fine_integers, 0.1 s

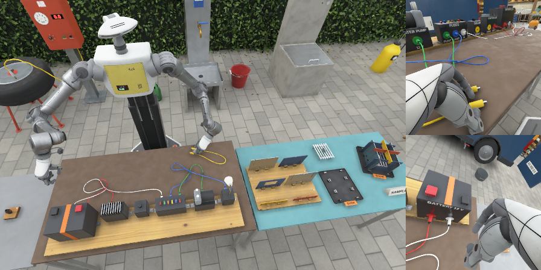R 597 -404 1075, -15 8 -99, 88 -45 -17, 12, tips 16 31 122, 18 70 124, 7 47 80, -11 43 71. L 351 357 807, -20 -50 -84, -91 41 -3, 10, tips 16 -31 122, 19 -68 122, 7 -47 80, -11 -43 71. Base. Camera 1229 275 2114, -60 10 -79, 16 99 1
59664,-40412,107468,-25508,-15638,1336,1158,1642,3079,12227,1824,7031,12379,698,4684,7981,-1070,4326,7096,35106,35708,80714,14195,-22249,4484,1019,1650,-3112,12195,1901,-6809,12226,674,-4693,8048,-1062,-4319,7088,0,0,0

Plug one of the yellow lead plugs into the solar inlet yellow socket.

59726,-40387,107490,-25515,-15639,1356,1203,1602,3095,12227,1821,7013,12378,620,4689,7990,-1068,4326,7106,34841,35614,79882,14142,-22086,4173,1086,1650,-3212,12195,1701,-7009,12426,669,-4704,8111,-1064,-4320,7077,7,-7,-1
